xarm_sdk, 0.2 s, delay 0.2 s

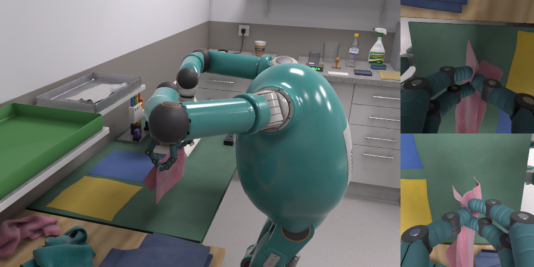R 339 57 206, 9 0 -100, -100 -3 -9, 0, tips 0 -4 141, 12 9 144, -12 2 145. L 329 243 202, 7 0 -100, 100 3 7, 0, tips 0 13 142, 12 -2 141, -12 4 144. Base. Camera -131 1350 776, 27 -89 -36, -95 -31 3
right.set_servo_cartesian([338.5, 57.2, 206.0, -174.8, 0.1, -88.5])
right.set_gripper_position(0)
right.move_thumb(0.0, -3.5, 141.4)
right.move_index(11.5, 9.0, 143.7)
right.move_middle(-11.5, 1.9, 145.1)
left.set_servo_cartesian([328.8, 243.2, 201.6, 176.2, -0.1, 91.6])
left.set_gripper_position(0)
left.move_thumb(0.0, 13.1, 142.3)
left.move_index(11.5, -1.8, 141.4)
left.move_middle(-11.5, 3.8, 144.1)
base.move(0.0, 0.0, 0.0)

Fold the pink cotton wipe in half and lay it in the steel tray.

right.set_servo_cartesian([360.5, 23.8, 275.1, -169.5, 0.0, -88.5])
right.move_thumb(0.0, 14.9, 129.6)
right.move_index(11.5, -5.2, 137.2)
right.move_middle(-11.5, -16.5, 134.5)
left.set_servo_cartesian([350.7, 208.7, 270.9, 170.7, -0.1, 91.6])
left.move_thumb(0.0, -6.2, 131.8)
left.move_index(11.5, 5.1, 138.0)
left.move_middle(-11.5, 21.4, 134.2)
base.move(0.0, -0.1, 0.0)
